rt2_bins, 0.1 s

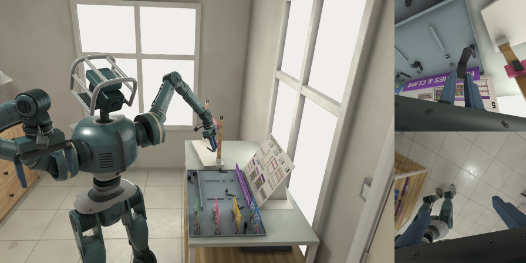R 333 -338 509, 1 0 -100, 0 -100 0, 110. L 98 659 191, 35 9 -93, -26 96 -1, 15. Base. Camera 1091 -533 933, -64 67 -38, 71 70 3

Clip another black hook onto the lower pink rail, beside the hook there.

0 128 128 128 128 128 128 0 114 136 131 131 126 142 255 128 128 128
